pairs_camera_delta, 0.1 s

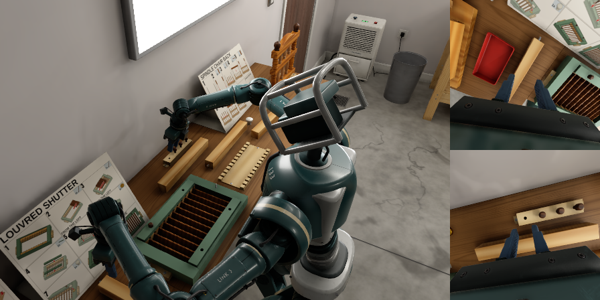R -215 -15 1568, -26 67 70, 46 -55 69, 28. L -291 309 1023, -3 78 63, 20 -61 77, 43. Base. Camera 1075, 3 -78 -63

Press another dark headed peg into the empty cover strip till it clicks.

R: position x=+4 y=-21 z=+34 rotation rx=-0.4 ry=-0.2 rz=+0.2 | L: position x=+0 y=+0 z=+0 | base forward=+0 left=+0 turn_left=+0.0
